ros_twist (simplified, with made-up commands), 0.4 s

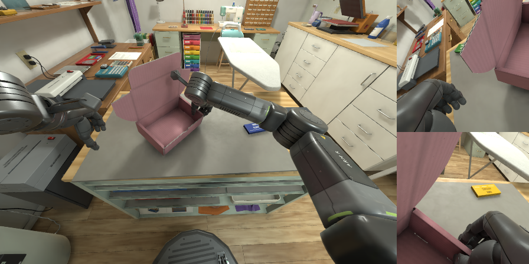R 628 -81 76, 16 27 -95, 74 -67 -6, 3, tips 16 38 124, 22 57 126, 4 56 125, -12 55 121, -27 53 108. L 459 239 153, 0 1 -100, -99 -11 0, 60, tips 15 -10 125, 21 -84 125, 5 -84 126, -13 -85 121, -27 -87 109. Base. Head -9 39. Camera 157 -12 466, 66 -12 -74, -16 -99 3

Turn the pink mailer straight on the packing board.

right_twist: {linear: {x: -0.075, y: -0.033, z: -0.021}, angular: {x: -0.33, y: 0.42, z: -0.42}}
right_gripper: {position: 0.000}
right_thumb: {thumb_x: -0.002, thumb_y: -0.001, thumb_z: 0.003}
right_index: {index_x: 0.000, index_y: -0.002, index_z: -0.002}
right_middle: {middle_x: 0.000, middle_y: 0.000, middle_z: 0.000}
right_ring: {ring_x: 0.000, ring_y: 0.000, ring_z: 0.000}
right_little: {little_x: 0.000, little_y: 0.000, little_z: 0.000}
left_twist: {linear: {x: 0.000, y: 0.000, z: 0.000}, angular: {x: 0.00, y: 0.00, z: 0.00}}
left_gripper: {position: 0.060}
left_thumb: {thumb_x: 0.000, thumb_y: 0.000, thumb_z: 0.000}
left_index: {index_x: 0.000, index_y: 0.000, index_z: 0.000}
left_middle: {middle_x: 0.000, middle_y: 0.000, middle_z: 0.000}
left_ring: {ring_x: 0.000, ring_y: 0.000, ring_z: 0.000}
left_little: {little_x: 0.000, little_y: 0.000, little_z: 0.000}
cmd_vel: {linear: {x: 0.000, y: 0.000}, angular: {z: 0.000}}
head: {pan: 0.00, tilt: 0.00}
